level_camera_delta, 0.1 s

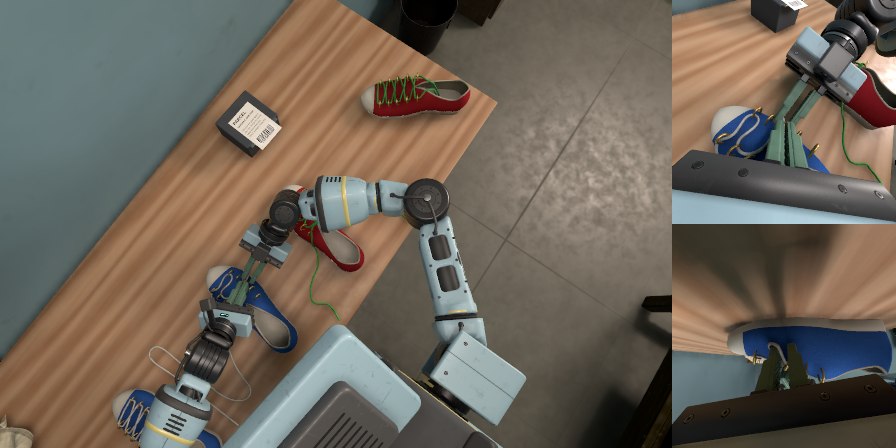R -198 1123 84, -47 55 -69, 86 13 -49, 11. L -210 1093 54, 19 65 74, 98 -10 -17, 3. Base. Camera 1175, 1 98 19, 100 -1 0

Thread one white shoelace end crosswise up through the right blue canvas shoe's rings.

R500500500500500500505 L501500500500500500497 B500500500
